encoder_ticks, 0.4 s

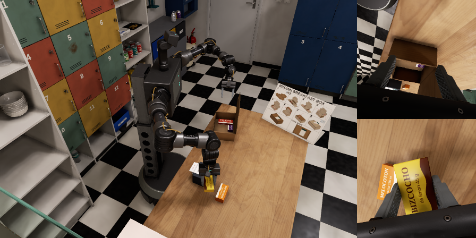R joints 116 72 -124 100 -84 -5 13, 430 -595 134, 2 -20 -98, -97 -23 2, 54. L joints 96 57 -105 110 -50 21 58, 487 248 145, 0 -58 -81, 100 1 0, 70. Torso joints 761. Base. Camera 474 -1444 1305, -18 75 -64, 98 20 -3
3365,2868,642,3182,1095,1994,2192,54,3146,2699,849,3301,1482,2284,2712,70,761,0,0,2048

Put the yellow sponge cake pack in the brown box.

3361,2745,633,3380,1156,2009,2315,52,3146,2699,849,3301,1481,2284,2712,70,760,0,0,2048
